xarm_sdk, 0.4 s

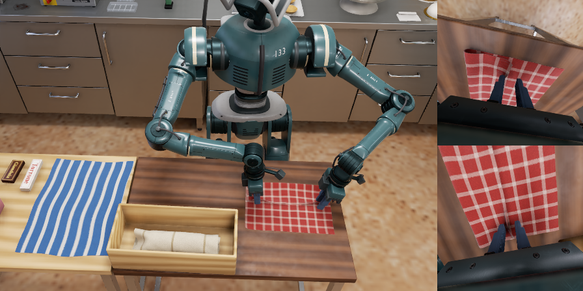R 400 -15 31, 6 13 -99, 99 -10 4, 21. L 430 200 30, 0 -27 -96, 99 -11 3, 23. Base. Camera 1245 -200 1171, -69 4 -72, 5 100 1
right.set_servo_cartesian([400.3, -15.1, 31.5, 177.4, -7.6, 84.5])
right.set_gripper_position(162)
left.set_servo_cartesian([430.4, 200.3, 30.4, 178.0, 15.3, 83.0])
left.set_gripper_position(180)
base.move(0.0, 0.0, 0.0)

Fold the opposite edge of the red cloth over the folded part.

right.set_servo_cartesian([444.7, -20.4, 61.3, 185.6, -5.9, 83.4])
right.set_gripper_position(328)
left.set_servo_cartesian([473.9, 193.9, 61.0, 186.1, 12.7, 85.0])
left.set_gripper_position(324)
base.move(0.2, 0.0, 0.0)
